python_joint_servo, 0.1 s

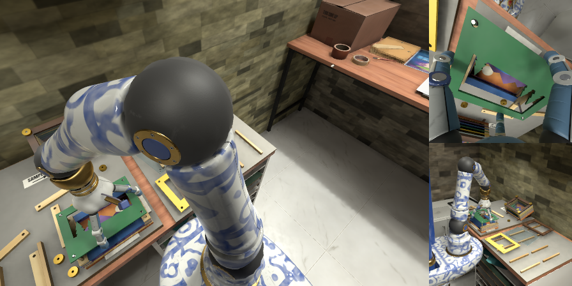R joints -22 8 10 124 -1 48 -58, 358 187 96, 1 2 -100, -1 100 2, 142, tips 0 -87 143, 75 43 144, -85 48 136. Torso joints 543. Base. Camera 0 103 663, 50 -40 -77, -63 -78 0
arm.servo_j([-0.388, 0.133, 0.176, 2.157, -0.016, 0.839, -1.012])
arm.gripper.move(0.142)
arm.move_thumb(0.000, -0.087, 0.143)
arm.move_index(0.075, 0.043, 0.144)
arm.move_middle(-0.085, 0.048, 0.136)
torso.move(0.543)
base.move(0.000, 0.000, 0.000)

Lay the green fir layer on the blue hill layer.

arm.servo_j([-0.391, 0.170, 0.175, 2.185, -0.026, 0.773, -1.003])
arm.move_thumb(0.000, -0.084, 0.144)
arm.move_index(0.066, 0.040, 0.147)
arm.move_middle(-0.078, 0.045, 0.140)
